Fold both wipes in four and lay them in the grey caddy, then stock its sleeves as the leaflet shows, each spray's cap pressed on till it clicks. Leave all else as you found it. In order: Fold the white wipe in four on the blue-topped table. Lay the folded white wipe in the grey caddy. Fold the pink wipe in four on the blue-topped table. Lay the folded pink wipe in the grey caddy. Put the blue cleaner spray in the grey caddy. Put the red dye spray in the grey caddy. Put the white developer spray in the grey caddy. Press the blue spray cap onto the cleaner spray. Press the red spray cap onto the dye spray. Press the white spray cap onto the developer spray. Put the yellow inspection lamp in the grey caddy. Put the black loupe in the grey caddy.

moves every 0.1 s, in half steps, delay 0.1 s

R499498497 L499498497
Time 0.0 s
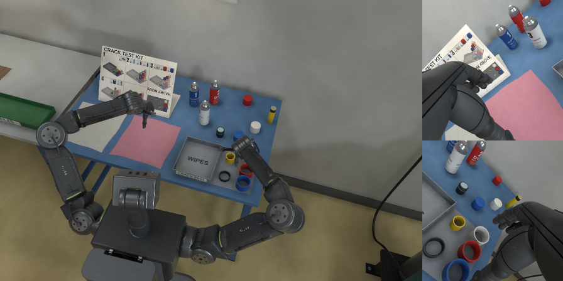C551 R548779454500600500522500598081t513490603i518589604m503590605r489590602l476588586e572730361 L452771494500600500478500402081t513510603i518411604m503410605r489410602l476412586e381732432

B500502500
B502509499
B503519498
R493498501 B505528498
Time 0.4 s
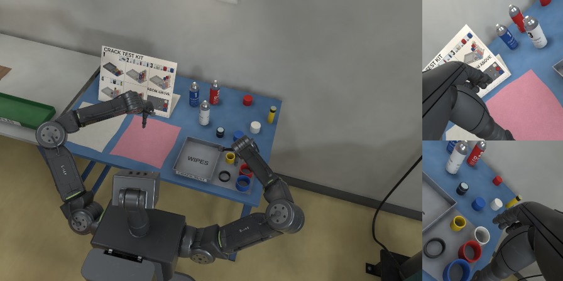C551 R547779455499600500522500598081t513490603i518589604m503590605r489590602l476588586e571730362 L451771494499600500478500402081t513510603i518411604m503410605r489410602l476412586e380732432

B507537498
B509545497
B510553495
L498500499 B510559495
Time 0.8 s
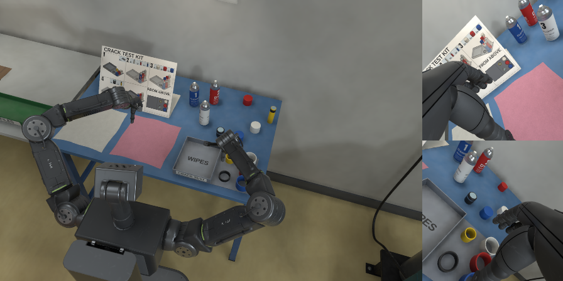C551 R532779461500600500523500597081t513490603i518589604m503590605r489590602l476588586e557730367 L436771501500600500477500403081t513510603i518411604m503410605r489410602l476412586e367732439

B511564495
B512568495
B513570494
B513572494
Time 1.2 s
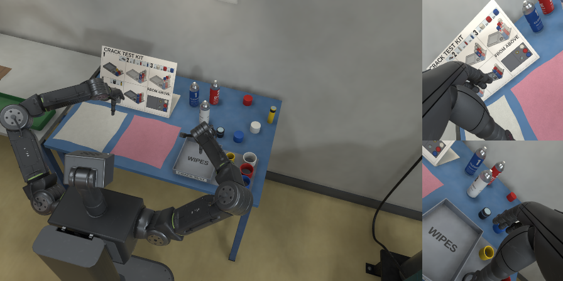C551 R509779470500600500524500597081t513490603i518589604m503590605r489590602l476588586e534730376 L413771511500600500476500403081t513510603i518411604m503410605r489410602l476412586e344732450

B513572495
B513571495
B513568495
B512565495
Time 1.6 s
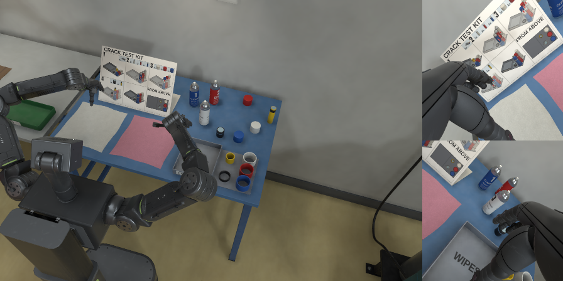C551 R483779481500600500526500597081t513490603i518589604m503590605r489590602l476588586e507730386 L388771524500600500474500403081t513510603i518411604m503410605r489410602l476412586e318732464

B511560495
B510554495
B508547496
B507539497
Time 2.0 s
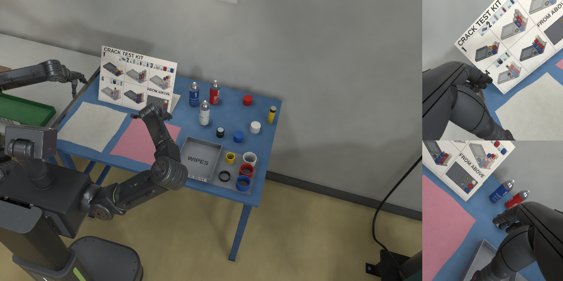C551 R462779491500600499527500596081t513490603i518589604m503590605r489590602l476588586e484730395 L368771535500600500473500404081t513510603i518411604m503410605r489410602l476412586e296732476

B505530498
B504521498
B502511499
hold
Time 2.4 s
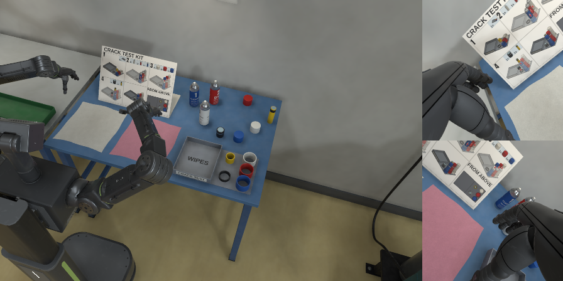C551 R452779495500600499528500596081t513490603i518589604m503590605r489590602l476588586e472730400 L358771540500600500472500404081t513510603i518411604m503410605r489410602l476412586e285732482

hold
hold
hold
hold
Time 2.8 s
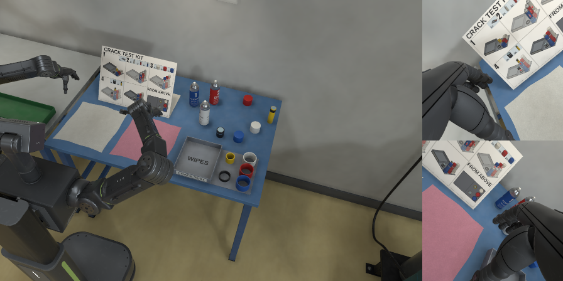C551 R453779495500600500528500596081t513490603i518589604m503590605r489590602l476588586e471730401 L359771540500600500472500404081t513510603i518411604m503410605r489410602l476412586e284732483

L496498498
R499488497e499490502 L499488497e502490501
R499472497e499472502 L499472497e502474501
R499452497e499456502 L499452497e502458501
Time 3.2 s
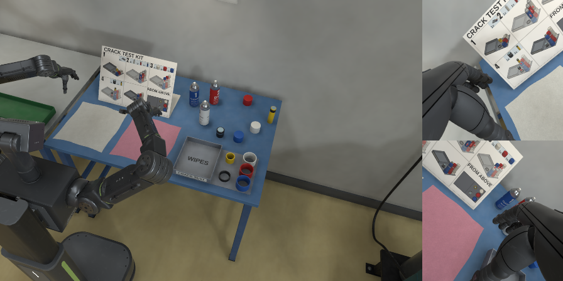C551 R452778495500600500528501596081t513490603i518589604m503590605r489590602l476588586e471730401 L359770540500600500472500404081t513510603i518411604m503410605r489410602l476412586e284732483

R499440497e499448502 L499440497e504448502
R499436497e499446502 L499438497e504446502
R499440497e499446502 L499440497e504446502
R498452499e500448504 L498452499e501450503
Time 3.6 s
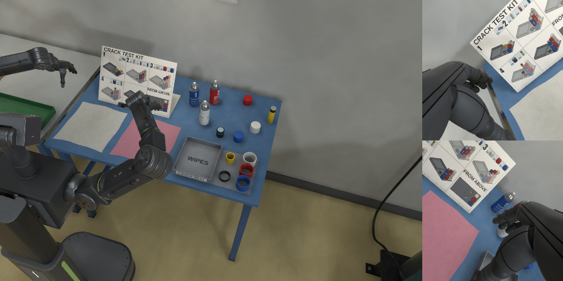C551 R452768495500600500528500596081t513490603i518589604m503590605r489590602l476588586e471722401 L359760540500600500472500404081t513510603i518411604m503410605r489410602l476412586e284724483

R498470499e502458505 L498468499e500460504
hold
R499496497
hold
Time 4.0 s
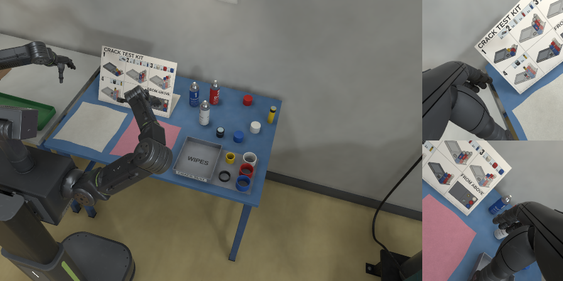C551 R452764495500600500528500596081t513490603i518589604m503590605r489590602l476588586e471714401 L359755540500600500472500404081t513510603i518411604m503410605r489410602l476412586e284716483

hold
hold
L490534502t500499500i500501500m500501500r500501500l500501500
L483574508t500494501i500506501m500507500r500507500l500505503
L474612514t500488501i500511501m500512500r500512500l500508504e476540520
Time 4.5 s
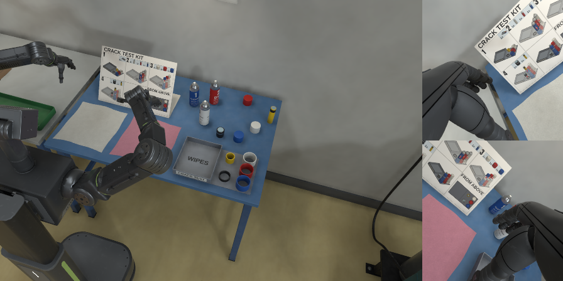C551 R453764495500600500528500596081t513490603i518589604m503590605r489590602l476588586e471714401 L358756540500600500472500404081t513510603i518411604m503411605r489410602l476413586e284717483

L471626515500502500500t500485501i500514501m500512500r500512500e477544520
L468632516t500488500i500512500m500512500r500512500l501508503e475558526
L469634514t500495500i500501500m500504500r500506500l501506502e472572531
L470636517t500490500i500504500m500504500r500507500l500508502e472588536
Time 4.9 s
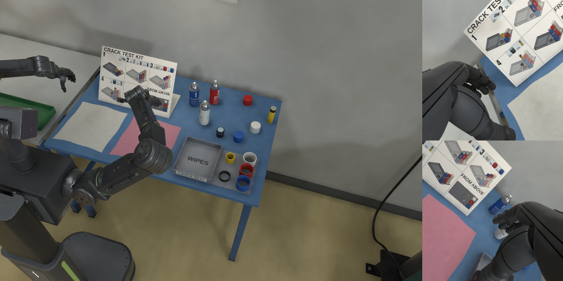C551 R452764495500600500528500596081t513490603i518589604m503590605r489590602l476588586e471715401 L354777543500600500472500404057t513495605i518427606m503425605r490425602l477421590e279724487

L470636517501502498500t500497500i500502500r500502500l500504501e477586531
L470636517t500497500i500504500m500505500r500504500l500504500
L471632515t500499500i500500499m500501500r500502500e485578522
L474618514t501485498i500507500m500504500e489578519
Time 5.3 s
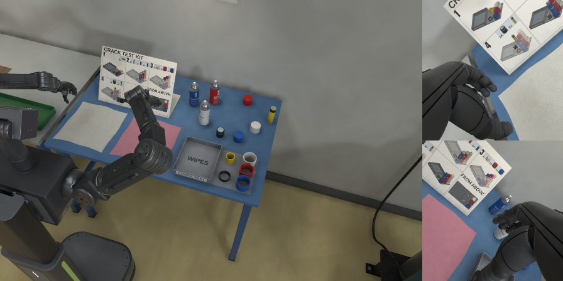C551 R452764495500600500528500596081t513490603i518589604m503590605r489590602l476588586e471715401 L349801546500600500471500404047t513489605i518429606m503429605r490430602l477429592e275739492

L477598511t499500500i500502500m500502500
L484562506t500504500
Li500499500
L496506498t500503500
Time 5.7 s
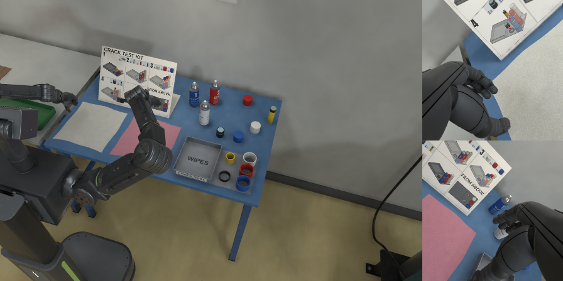C551 R452764495500600500528500596081t513490603i518589604m503590605r489590602l476588586e471715401 L345819549500600500471500404041t513486604i518433605m504432605r490432602l477430592e273750495

hold
L501498498
hold
hold
hold
